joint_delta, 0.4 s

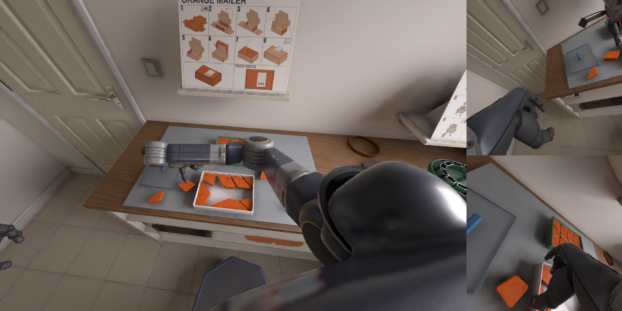R joints 4 65 -79 70 35 -109 107, 522 -52 100, -15 -1 -99, 63 -78 -9, 54, tips 15 0 124, 15 93 126, 6 43 74, -10 40 66, -21 39 60. L joints 104 85 -77 117 89 -67 3, 382 381 264, 0 0 -100, -99 17 0, 21, tips 15 -22 124, 15 -72 125, 6 -43 74, -10 -40 66, -21 -39 59. Torso joints 661. Base. Head -27 50. Camera 102 -34 668, 57 -30 -77, -46 -89 0

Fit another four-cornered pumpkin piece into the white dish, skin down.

R404476523435457475663499t500500500i500500500m500500500r500500500l500500500 L500500500501499500501499t500500500i500501500m500500500r500500500l500500500 B500500500
